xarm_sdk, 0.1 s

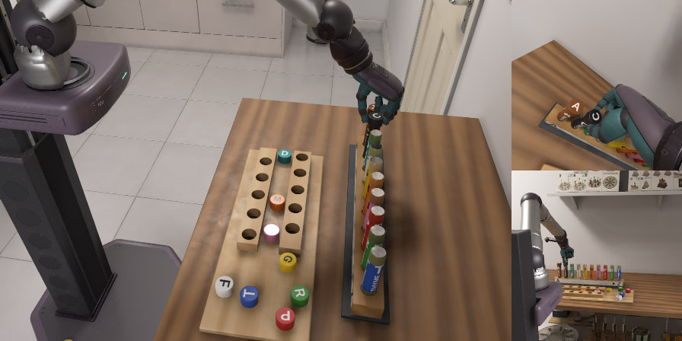R 722 73 146, 0 -1 -100, 100 -1 0, 16, tips 14 24 124, 15 67 126, 6 44 69, -10 42 61, -22 40 55. Base. Camera 613 -753 685, -14 74 -65, 98 18 -1
arm.set_servo_cartesian([722.4, 72.8, 145.7, 179.7, 0.4, 89.2])
arm.set_gripper_position(139)
arm.move_thumb(13.9, 24.5, 124.1)
arm.move_index(14.7, 66.7, 125.7)
arm.move_middle(6.3, 43.6, 68.7)
arm.move_ring(-9.9, 41.6, 60.6)
arm.move_little(-21.7, 40.3, 55.4)
base.move(0.0, 0.0, 0.0)

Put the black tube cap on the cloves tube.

arm.set_servo_cartesian([722.6, 72.6, 139.3, 179.7, 0.4, 89.2])
arm.set_gripper_position(6)
arm.move_thumb(14.0, 29.4, 123.2)
arm.move_index(15.3, 61.3, 124.6)
arm.move_middle(6.2, 43.6, 69.1)
arm.move_ring(-10.0, 41.7, 60.4)
arm.move_little(-21.3, 39.7, 55.7)
base.move(0.1, 0.0, 0.0)
